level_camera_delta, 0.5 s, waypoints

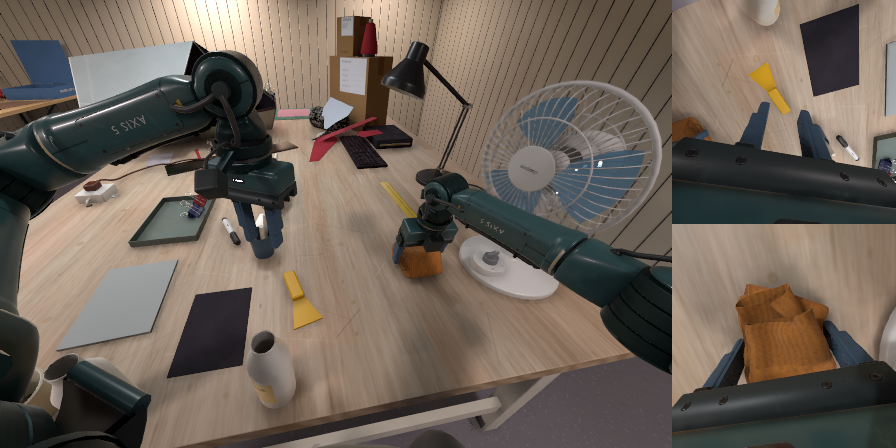R 199 428 454, -3 98 20, 99 0 14, 91. L -114 244 305, 0 100 0, -94 0 34, 36. Base. Head 20 36. Camera 1203, 0 59 81, 100 0 0

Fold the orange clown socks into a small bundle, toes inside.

R500500500499501499468 B500500500
